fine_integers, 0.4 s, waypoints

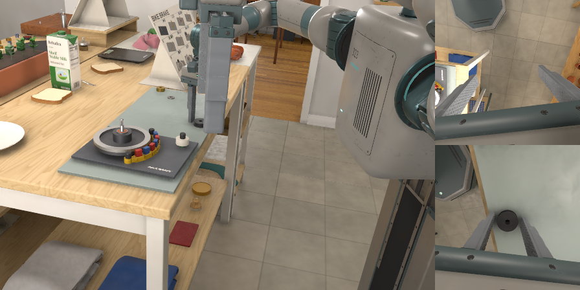R 414 -438 24, 0 0 -100, 82 -58 0, 56. L 459 242 353, 0 0 -100, 0 100 0, 128. Base. Camera 514 784 565, -12 -88 -45, -99 9 7
41365,-43790,2445,-27898,-14405,29,5562,45910,24180,35293,26,-31401,-15,12800,0,0,0

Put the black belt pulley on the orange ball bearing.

41335,-43728,2452,-27930,-14419,-33,3276,45925,24164,35290,25,-31400,-4,12800,-1,-1,3
